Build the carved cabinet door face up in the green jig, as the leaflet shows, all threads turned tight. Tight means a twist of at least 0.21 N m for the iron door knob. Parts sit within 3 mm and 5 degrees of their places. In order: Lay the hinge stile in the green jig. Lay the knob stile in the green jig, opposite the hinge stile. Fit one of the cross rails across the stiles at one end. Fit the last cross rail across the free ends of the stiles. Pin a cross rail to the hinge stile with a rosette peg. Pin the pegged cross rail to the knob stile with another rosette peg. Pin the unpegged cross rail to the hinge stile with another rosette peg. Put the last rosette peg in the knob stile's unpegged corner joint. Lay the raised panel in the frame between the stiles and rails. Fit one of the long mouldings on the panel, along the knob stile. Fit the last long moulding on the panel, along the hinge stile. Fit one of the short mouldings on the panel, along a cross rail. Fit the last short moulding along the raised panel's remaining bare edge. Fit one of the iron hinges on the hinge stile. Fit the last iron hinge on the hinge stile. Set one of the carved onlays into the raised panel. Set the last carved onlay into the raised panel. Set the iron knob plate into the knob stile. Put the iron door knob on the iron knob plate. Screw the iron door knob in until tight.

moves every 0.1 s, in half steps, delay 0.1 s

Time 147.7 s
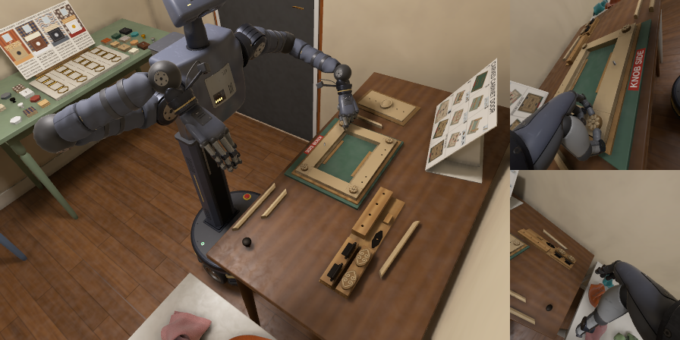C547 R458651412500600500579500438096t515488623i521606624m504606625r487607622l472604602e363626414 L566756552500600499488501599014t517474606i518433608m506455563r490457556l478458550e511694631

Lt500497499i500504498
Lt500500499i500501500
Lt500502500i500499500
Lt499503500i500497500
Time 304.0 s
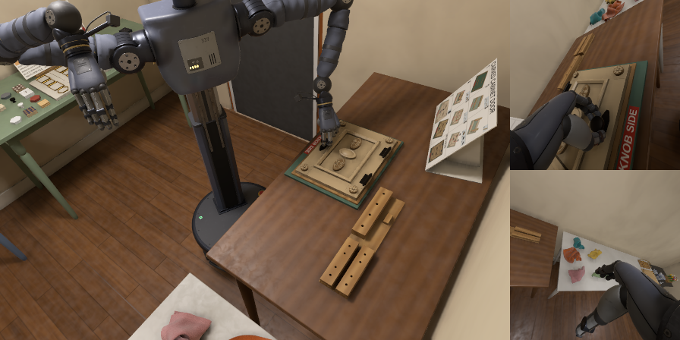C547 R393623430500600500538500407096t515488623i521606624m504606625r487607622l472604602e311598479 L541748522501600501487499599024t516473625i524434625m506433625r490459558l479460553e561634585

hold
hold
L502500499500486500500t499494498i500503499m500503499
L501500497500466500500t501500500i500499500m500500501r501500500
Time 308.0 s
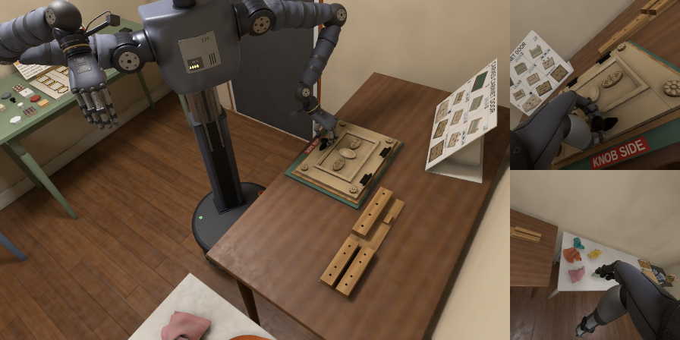C547 R393623430500600500538500407096t515488623i521606624m504606625r487607622l472604602e311598479 L542748522501600501428500570025t515474625i524434626m507434625r490460561l479460555e558646588

L499500498501606502500r500500497l500500498
L499498498500596500500t501488498i499505499m500504499
L500498500500548500500t501496500i500501500m500501500r500499500l500499500
L500500500499490503500t500501500i500499500m500499500r500500502l500500501
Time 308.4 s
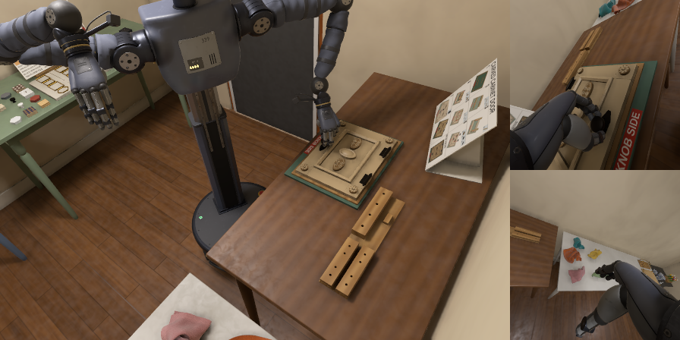C547 R393623430500600500538500407096t515488623i521606624m504606625r487607622l472604602e311598479 L542748522502600501481500598025t515474625i524433626m507434625r490460559l479460554e561635586

L499500498498440501500t500502500i500498500m500498500
L500500500498410501500t500503500i500496500m500497500
L500500500500396500500t501503500i500496500m500496500
L501500502499392498500
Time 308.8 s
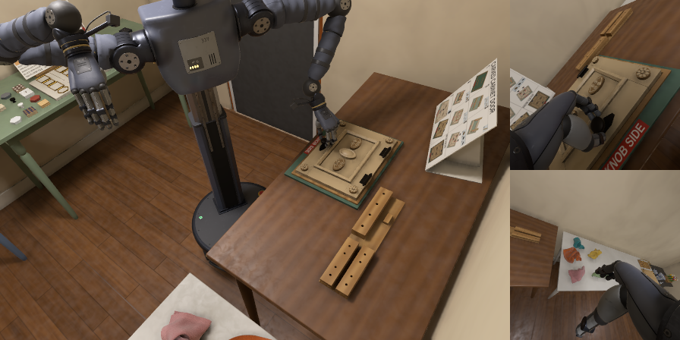C547 R393623430500600500538500407096t515488623i521606624m504606625r487607622l472604602e311598479 L542748521501600500432500573032t515478625i524430626m507430625r490460561l479460555e559644587

L499502503499392498500r500500501l501500501e470602499
L498502501500394500500t500491499i500506500m500505500r500500505l500501505
L498500501500394500500t500491499
L498500501502402499500i499507500m500505500
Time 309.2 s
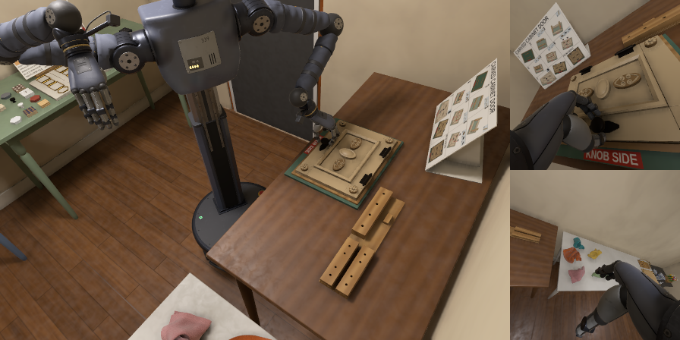C547 R393623430500600500538500407096t515488623i521606624m504606625r487607622l472604602e311598479 L542748522501600500400501504027t514475625i524433626m507432626r490460565l479461559e551665586

L498500501502450499500t501498499i499502499m500501499
L500500500502506499500t502493499i499504499m500503499l501499500
L501502502502558499500t502489497i499507498m499505498r500500497l501499498
L500500500502590499500i499506499
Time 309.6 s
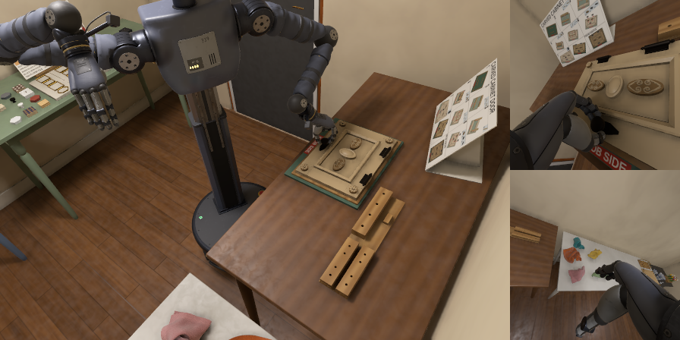C547 R393623430500600500538500407096t515488623i521606624m504606625r487607622l472604602e311598479 L542748522501600501400501500026t515474625i524434626m506433625r490460565l479461559e550667586

L500500500501602502500r500500497l501500497
L500500500501606502500t500488497i499507498r500500497
L502500499501606502500t500487497m501505498l500500498
L502500499500606500500i499508498r500500497l500500498
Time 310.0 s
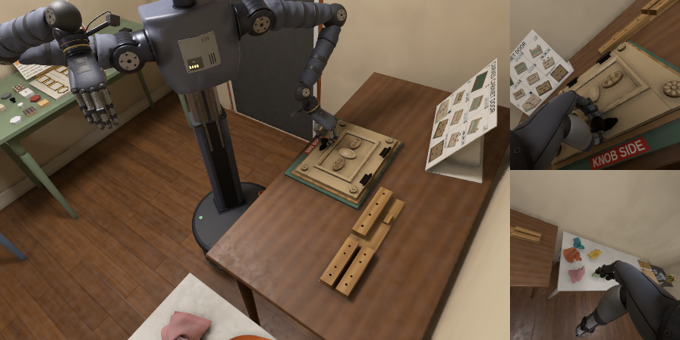C547 R393623430500600500538500407096t515488623i521606624m504606625r487607622l472604602e311598479 L542748522501600501428500569025t515474624i524434626m506434625r490460561l479461556e558646588

L499498498500606500500i499507498r500500497l500500498
L499498498501598502500t500490498i499505499m500503499r500500498
L500500500501550502500t500497500i500502500m500501500r500500501l500500501
L500500500500492500500t501501500i500499500m500499500
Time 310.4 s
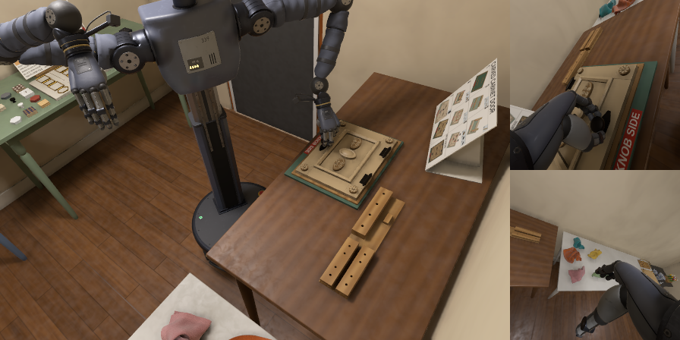C547 R393623430500600500538500407096t515488623i521606624m504606625r487607622l472604602e311598479 L542748522501600501481500598026t515475625i524434626m506434625r491460559l479460554e561635586

L500500500498440501500t500502500i500498500m500498500
L500500500498408501500t500503500i500496500m500497500
L501500502499396498500m500497500
L501500502499394498500
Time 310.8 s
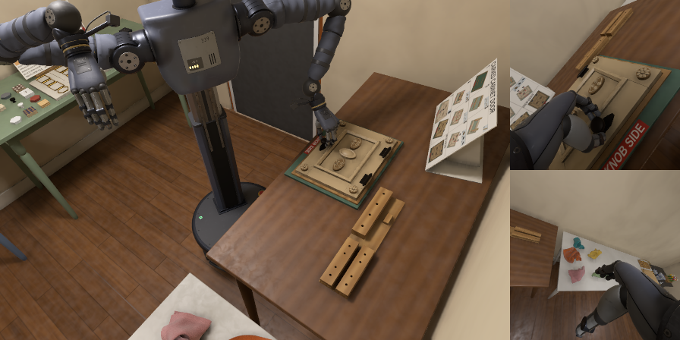C547 R393623430500600500538500407096t515488623i521606624m504606625r487607622l472604602e311598479 L542748521501600500432501573032t515478625i524430626m506431625r491460561l479460555e558645588

L499502503500394500500i500498500r500500502l500500502e471600498
L498502501500392500500t500493499i500507499m500504500r499500505l500501504
L499500498502392499500
L498500501502402499500t500494500m500505501
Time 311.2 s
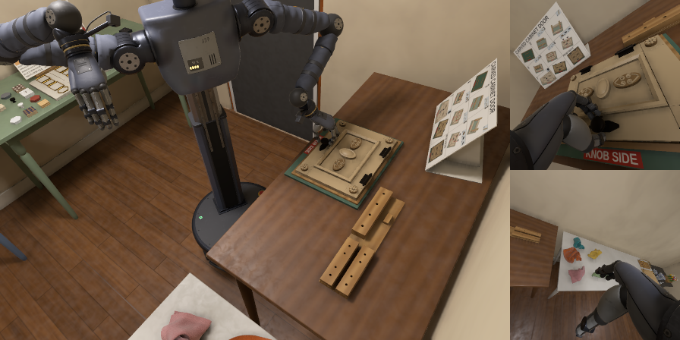C547 R393623430500600500538500407096t515488623i521606624m504606625r487607622l472604602e311598479 L542748522501600500400501504027t514475624i524434625m506432625r490460565l479461559e551666586

L498500501502452499500t501499500i499501500m499500500
L498500501502508499500t502495499i499503499m500502499
L501500502500558500500t502491498i498505499m500505498r500499498l501499498
L501500502500588500500t501487497i499507498m500506498r500500497e542408514
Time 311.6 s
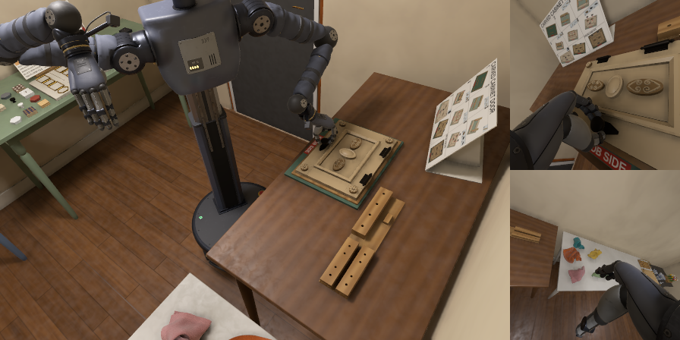C547 R393623430500600500538500407096t515488623i521606624m504606625r487607622l472604602e311598479 L542748522501600501400501500026t515474624i524434626m506433625r490460565l479461559e550667586

L500500500502604499500t500488497i499507498l501499497
L500500500502606499500t499487497i499508498m500505498r500500497
L500500500501606502500r500500497l500500498
L502500499501608502500l500500498
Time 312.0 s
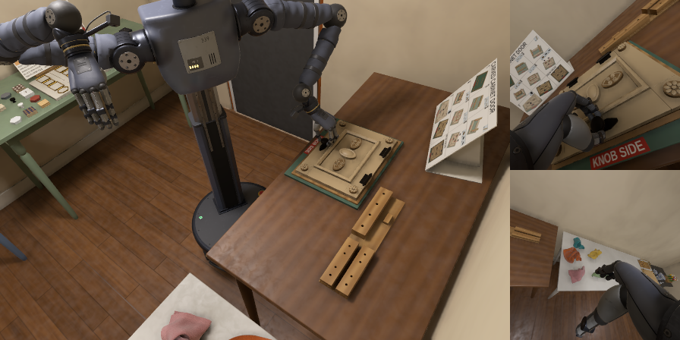C547 R393623430500600500538500407096t515488623i521606624m504606625r487607622l472604602e311598479 L542748522502600501428501569025t515474624i524434625m506434625r490460561l479460556e558646587

L502498499501608502500r500499497l500500498
L500498500501600502500
L500500500500564500500r500499497l500499498
L500500500500524500500
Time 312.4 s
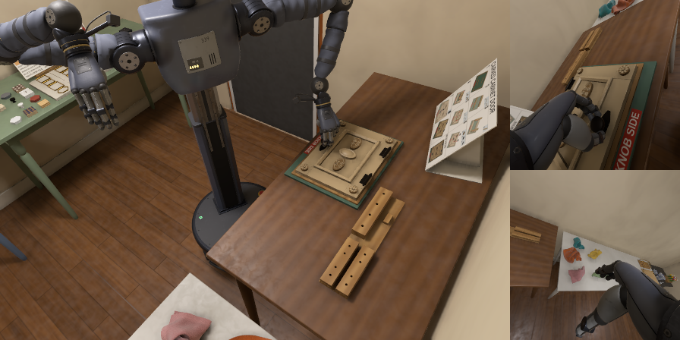C547 R393623430500600500538500407096t515488623i521606624m504606625r487607622l472604602e311598479 L541748522501600501485500599025t515474624i524434625m506434625r490459558l478460554e561634586

hold
Lr500499498l500499498
L502500499500498500500t500490498i499505499m500504499r500499499l500499499
L502500499500486500500t500497500i500502500m500501500l501500500
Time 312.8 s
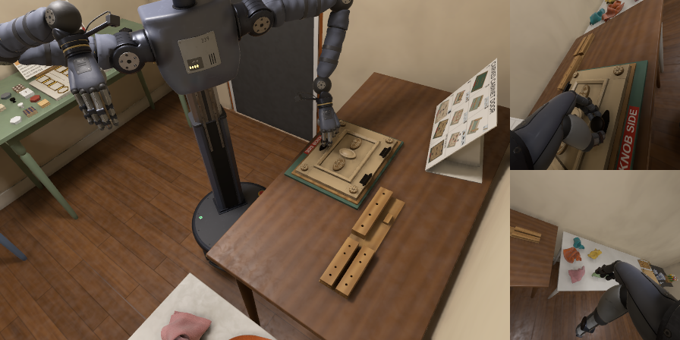C547 R393623430500600500538500407096t515488623i521606624m504606625r487607622l472604602e311598479 L542748522501600501486499599025t515474625i524434625m506434625r490458556l478459551e561634586

L500500500500468500500t500501500i500499500m500499500r500501501l500501501
L500500500498436501500t500502500i500498500m500498500
L500500500498410501500t501503500i500496500m500497500
L501500502499398498500m500497500
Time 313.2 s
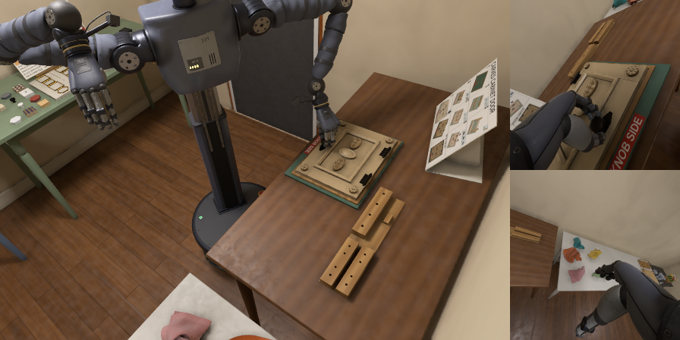C547 R393623430500600500538500407096t515488623i521606624m504606625r487607622l472604602e311598479 L542748522500600500446500584030t514477625i524432626m506431625r490459557l478459552e560640587

L501500502499394498500
L498500501500394500500i500498500r500500503l501501502
L497500499500394500500t500493500i499506500m500504500r500501509l501501507
L497500499500394500500m500505500l501501507e459608482
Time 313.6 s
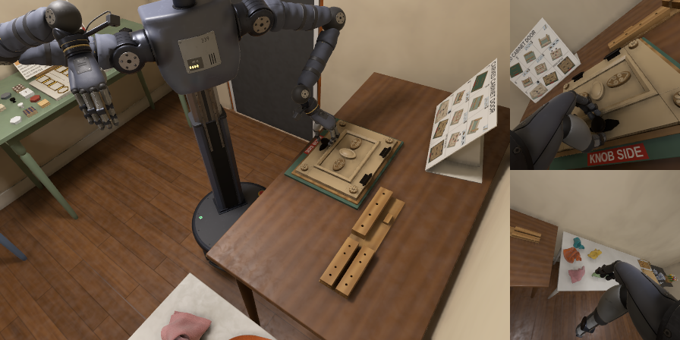C547 R393623430500600500538500407096t515488623i521606624m504606625r487607622l472604602e311598479 L542748522501600500403501523031t515477625i524430626m506430625r490460561l478461555e553660588

L498502501502402499500t500493500i500507500m500505500
L498502501502450499500t501497499i500503499m500501500
L500500500502508499500t502492498i499505498m500502499r500499500
L500500500500560500500t503488497i498507498m500504498r500500497l500500497
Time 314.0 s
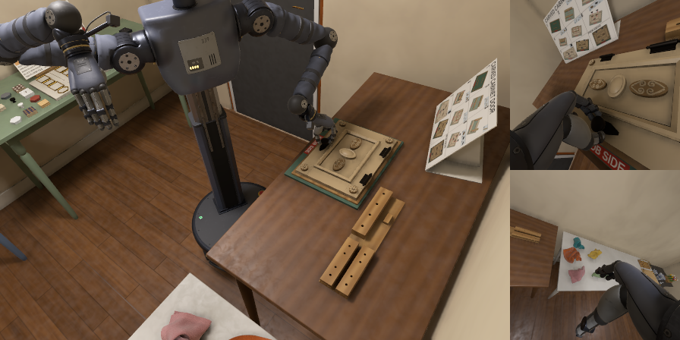C547 R393623430500600500538500407096t515488623i521606624m504606625r487607622l472604602e311598479 L542748522501600501401501487026t514474625i524433626m506433626r490460566l479461560e549670585

L502500499500590500500t502485496i498509498m500506498l501500497
L502500499500602500500r500500497
L501500497500606500500r500500497l501499497
L499500498500608500500r500500497
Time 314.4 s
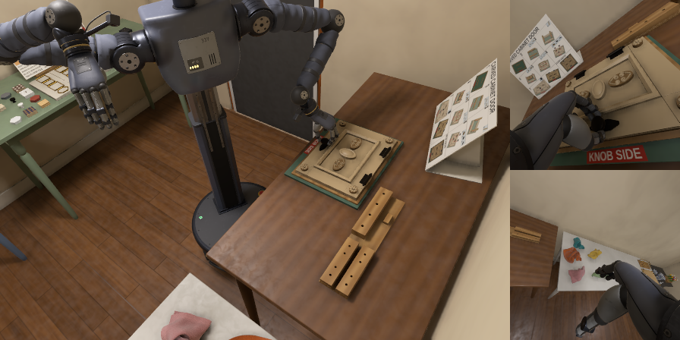C547 R393623430500600500538500407096t515488623i521606624m504606625r487607622l472604602e311598479 L542748522501600501416501554025t515474625i524433626m506434625r490460562l479461556e557651588

L499500498501608502500r500500497
L499500498501606502500r500500497l500500498
L499500498501596502500t501489498i500506499m500503499
L498500501501548502500t500496499i500502499m500501499r500500501l501500500
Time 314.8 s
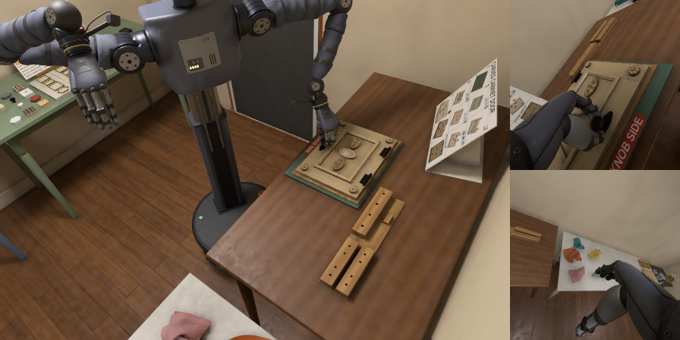C547 R393623430500600500538500407096t515488623i521606624m504606625r487607622l472604602e311598479 L542748522501600500477500597025t515474625i524434626m506434625r490460559l479460553e561635586

L497500499500490500500t500501500i500499500m500499500l500500501
L497500499498440501500t500502500i499498500m500498500
L500500500498410501500t501503500i499496500m500497500l500500501
L500500500500396500500t501503500i500496500m500496500
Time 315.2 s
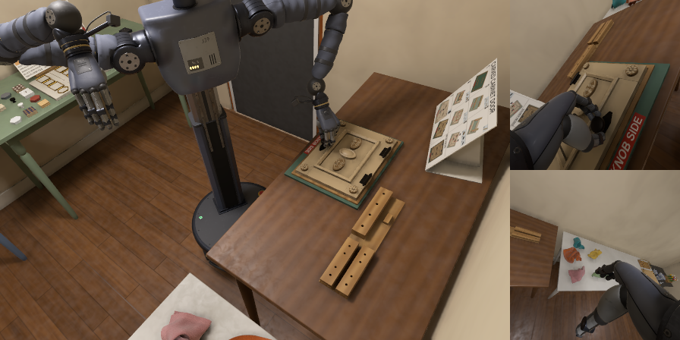C547 R393623430500600500538500407096t515488623i521606624m504606625r487607622l472604602e311598479 L542748522501600500447500585030t514477625i523431626m506432625r491460561l479460554e560640587

L498500501500392500500i500497500e477590507
L499500503499392498500t500501500i500497500r500500501
L500500500499392498500t500493499i500507499m500504500r500500505l500501505
L498500501502392499500e459608482
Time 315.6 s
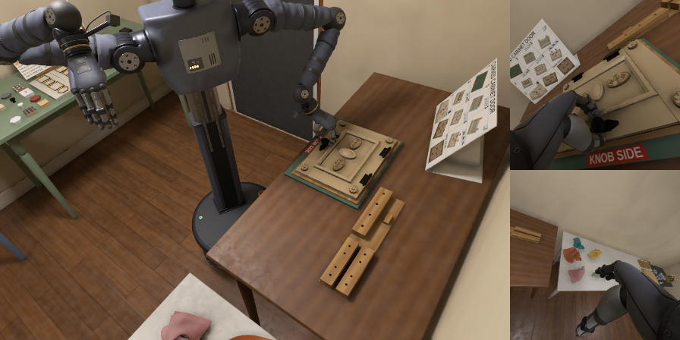C547 R393623430500600500538500407096t515488623i521606624m504606625r487607622l472604602e311598479 L542748521501600499403501524033t515478625i523429626m506430625r491460562l479460556e554660587

L496500501502402499500m500505500
L498500501502450499500t501500500i501500500m500505500
L498502501502506499500t502498500i500501500m500501500
L501502502500558500500t502494499i499504499m500502499r500500499l500500499
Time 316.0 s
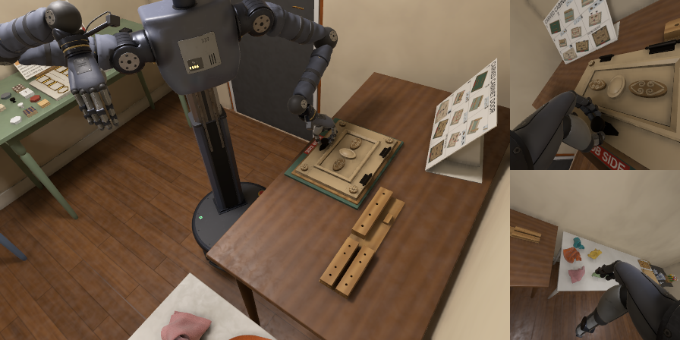C547 R393623430500600500538500407096t515488623i521606624m504606625r487607622l472604602e311598479 L542748522501600501401501487027t514476624i524433626m506434626r490460566l479461560e549670585

L500500500501590502500t501488497i499506498m500503498r500500497l501500497
L500500500503602501500t500488497i499506498m500505498
L500500500502606499500t499488497r500500497l501500497
L500498500500606500500r500500497l500500497
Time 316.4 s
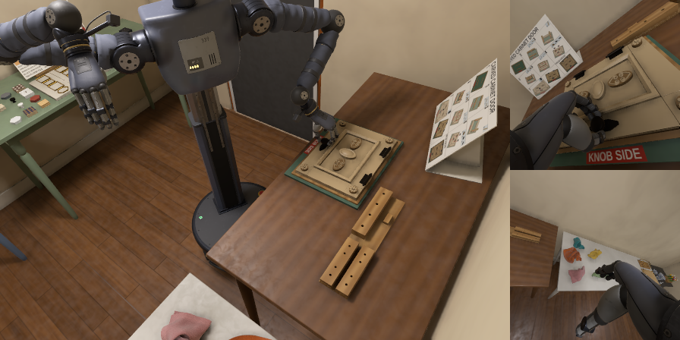C547 R393623430500600500538500407096t515488623i521606624m504606625r487607622l472604602e311598479 L542748522502600501416501554025t515474624i524434625m506434625r491460563l479461557e557652588

L500498500501606502500i499506499
L500498500501606502500r500500497l500500498
L500498500501598502500t499492498i499505499m500504499
L500500500501550502500t500497500i500501500m500501500r500500501l501500500
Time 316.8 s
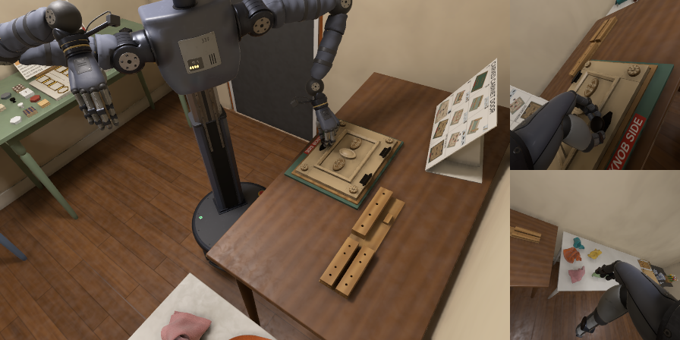C547 R393623430500600500538500407096t515488623i521606624m504606625r487607622l472604602e311598479 L542748522501600501476500597025t515474624i524434625m506433625r491460559l479461554e561636586

L500500500500492500500t500501500i500499500m500499500l500500501
L500498500497440499500t500502500i500498500m500498500
L500500500498410501500t501502500i500497500m500497500
L500500500500396500500
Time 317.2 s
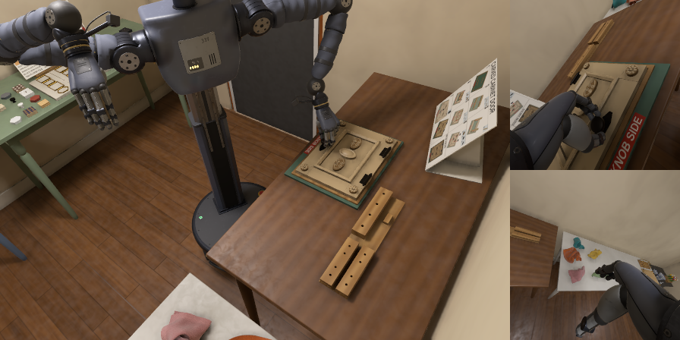C547 R393623430500600500538500407096t515488623i521606624m504606625r487607622l472604602e311598479 L542748522501600500447500585030t515476624i524432625m506431625r491460561l479461555e560640587

L500500500500392500500
L500500500499392498500i500499500m500499500r500500502l500500502e471600498
L500502500499394498500t500495500i500505500m500504500r499499505l500500505
L498500501499394498500t500494500m500505500
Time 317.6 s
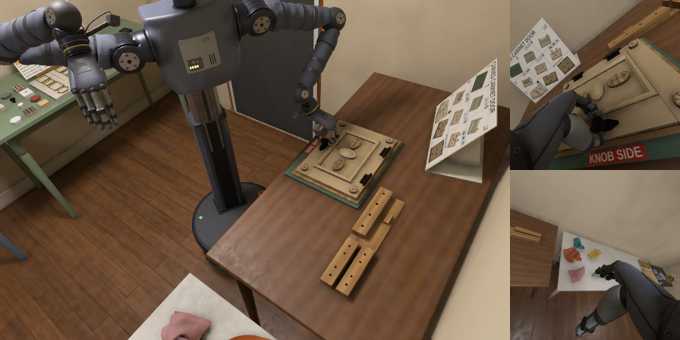C547 R393623430500600500538500407096t515488623i521606624m504606625r487607622l472604602e311598479 L542748522501600500403501524030t515476625i524431626m506430625r491460563l479461557e554660587

L498500501502402499500i500506500m500505500
L498500501502450499500t500498500i499502500m500501500r500500501
L500502500502508499500t501493499i499504499m500502499r500500499l500500499
L500502500500558500500t502489497i499506498m500505498r500500497l501500497
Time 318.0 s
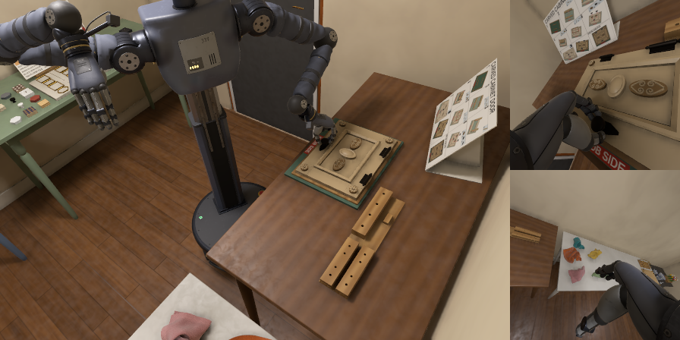C547 R393623430500600500538500407096t515488623i521606624m504606625r487607622l472604602e311598479 L542748522501600501401501488026t514474625i524433626m506433626r490460566l478461560e549670585

L500500500500588500500t502487497i499508498
L500500500501602502500t502487496m500505498r500500497l501499497
L501500497503606501500r500500497l501500497
L501500497501606502500t501488497
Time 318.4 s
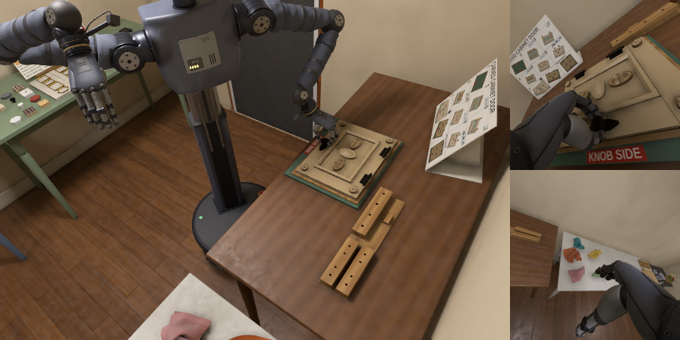C547 R393623430500600500538500407096t515488623i521606624m504606625r487607622l472604602e311598479 L542748522501600501416501555025t515473624i524433626m506434625r490460562l479460556e557651588

L499498498501606502500r500500497l500500498
L499498498500606500500t501488497i499506498m500503499l500500498
L499500498501596502500t501491498i499505499
L498500501501548502500t500497500i500501500m500501500r500500501l501500500
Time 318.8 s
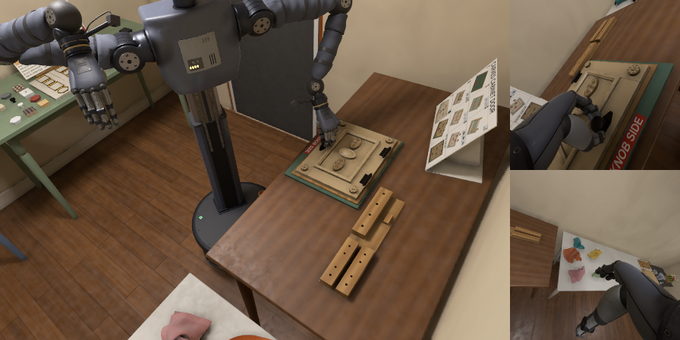C547 R393623430500600500538500407096t515488623i521606624m504606625r487607622l472604602e311598479 L542748522502600501477500597025t515474624i524434626m506434625r490460559l479460553e561636586

L498498501499490503500t500501500i500499500m500499500l500500501
L497500499498440501500t500502500i500498500m500498500
L497500499498410501500t500503500i500497500m500497500l500500501
L500500500499396498500i500497500m500497500
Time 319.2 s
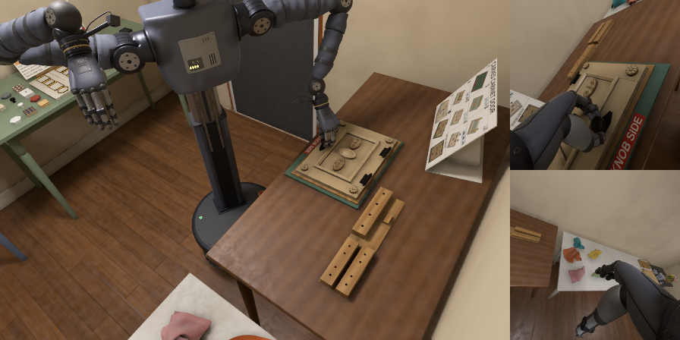C547 R393623430500600500538500407096t515488623i521606624m504606625r487607622l472604602e311598479 L542748521501600500447500585030t515477625i524431626m506432625r490460560l478460554e560640587

L501500502499392498500t500502500e478590504
L499502503500392500500t500501500i500498500r500500502l500500502
L498500501500394500500t500494499i500506499m500504500r500500506l500501505
L498500501500392500500
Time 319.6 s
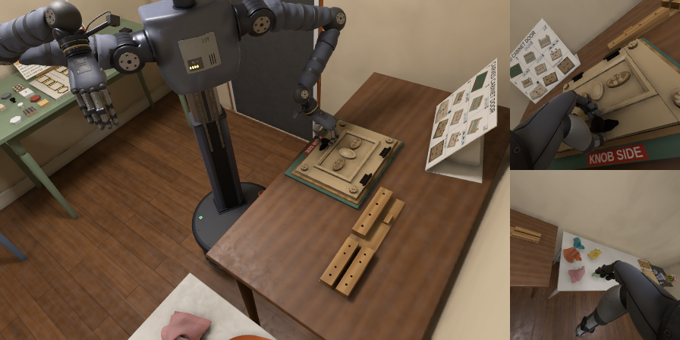C547 R393623430500600500538500407096t515488623i521606624m504606625r487607622l472604602e311598479 L542748522501600500403501524032t515477625i524430626m506431625r490460563l478461557e554660587

L498500501502402499500t500494500i500506500m500505500
L498500501502450499500t501500500i499500500m501500500
L498502501502508499500t502495499i499502499m500502499r500500499
L500502500502558499500t502491498i499505498m500504498r500500497l501499498
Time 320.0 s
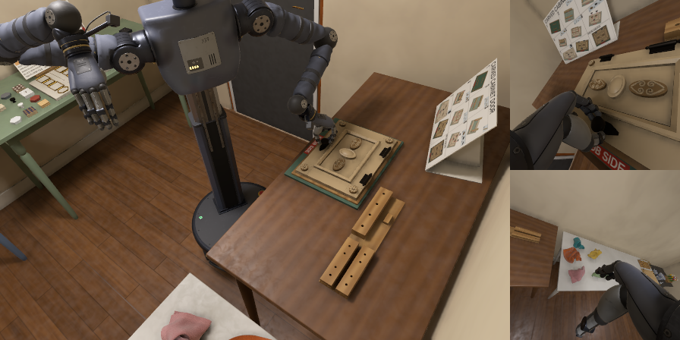C547 R393623430500600500538500407096t515488623i521606624m504606625r487607622l472604602e311598479 L542748522501600501401501488027t515475624i524433626m507433625r490460566l478461560e549670585

L502500499500588500500t501488497i499507498m499506498
L500500500501602502500r500500497l501499497
L500500500501606502500r500500497
L499500498500606500500r500500497l501500498
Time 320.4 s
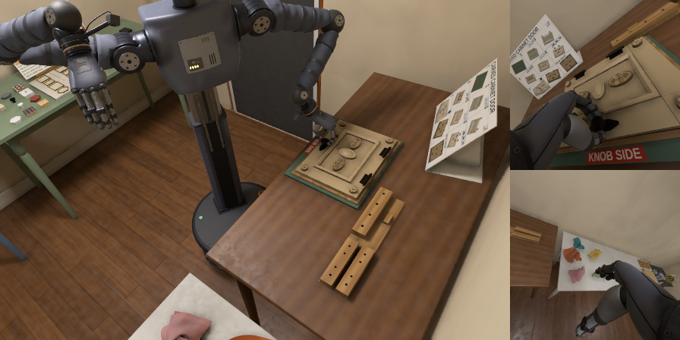C547 R393623430500600500538500407096t515488623i521606624m504606625r487607622l472604602e311598479 L542748522501600501416501554025t516474624i524433625m506434625r490460562l479460557e557651588

L499500498500606500500r500500497l500500498
L499498498501606502500
L499498498501600502500r500500497l500500498
L500500500501564502500
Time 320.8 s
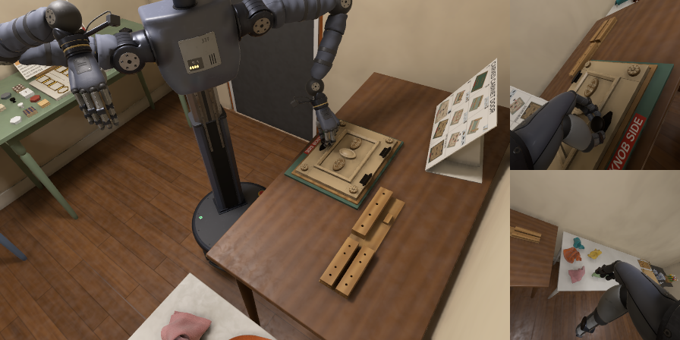C547 R393623430500600500538500407096t515488623i521606624m504606625r487607622l472604602e311598479 L542748522502600500477500597025t515474624i524434625m506434625r490460559l479460554e561635586

Lt500488497r500499498l500499498
hold
hold
L500500500500486500500t500491498i500505499m500503499r500499499l500500499
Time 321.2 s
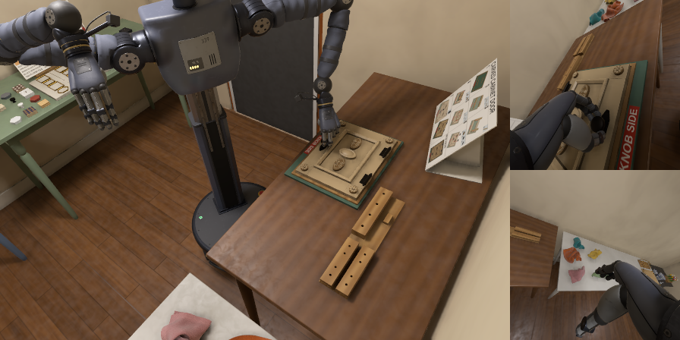C547 R393623430500600500538500407096t515488623i521606624m504606625r487607622l472604602e311598479 L542748522501600500487500599025t515474624i524434625m506434625r491459558l478459552e561634585

L499500498500466500500t500497500i500502500m500501500r500500499l501500500
L499500498500436500500t501501500i500499500m500499500r500501500l500500501
L500500500499410498500t501502500i499497500m500498500r500501501l500500501
L501500502499398498500t502502500i500496500m500497500
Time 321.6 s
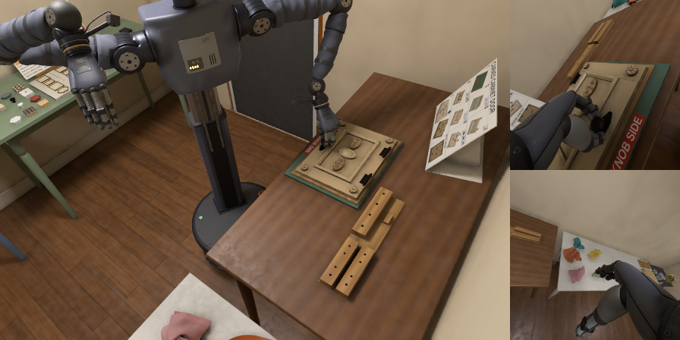C547 R393623430500600500538500407096t515488623i521606624m504606625r487607622l472604602e311598479 L542748521501600500447500585028t514476624i524433625m506433625r491460557l478459553e560641587

L499500503500396500500e478586504
L498502501500396500500i500499500
L499500498499396498500t500495500i500504500m501504500r499500508l501502507
L498500501499394498500t500494500e460604481
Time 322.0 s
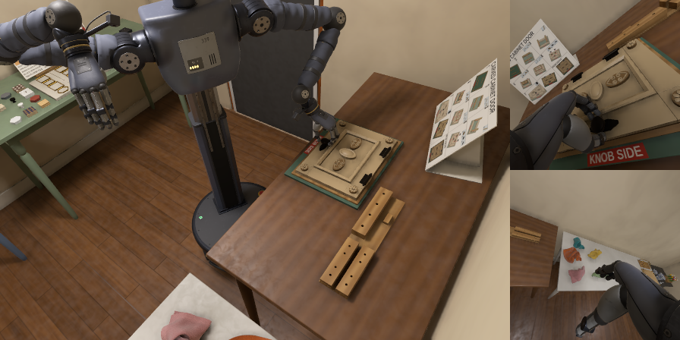C547 R393623430500600500538500407096t515488623i521606624m504606625r487607622l472604602e311598479 L542748522501600500403501525030t516477625i524431625m506432625r490460560l479460554e554660587

L498500501500404500500i500504500m500505500
L497500499502452499500t500498500i499500500m500501500
L500502500502508499500t501493498i499503499m500503498r500500499l500499499
L500502500502558499500t502489497i499505498m500506497r500500497l500500497
